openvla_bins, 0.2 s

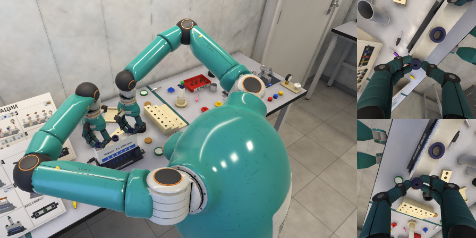R -191 41 1062, -5 73 68, -92 -29 25, 17, tips 0 -19 146, 12 15 146, -12 16 146. L -303 92 995, -5 74 67, 93 28 -24, 16, tips 0 17 145, 12 -16 147, -12 -16 147. Base. Camera 924, 4 -74 -67

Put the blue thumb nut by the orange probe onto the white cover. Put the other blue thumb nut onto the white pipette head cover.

128 128 128 130 97 100 45 128 126 128 128 130 128 128 130 128 128 128 128 130 97 100 44 128 130 128 128 125 128 128 126 128 128 128 128
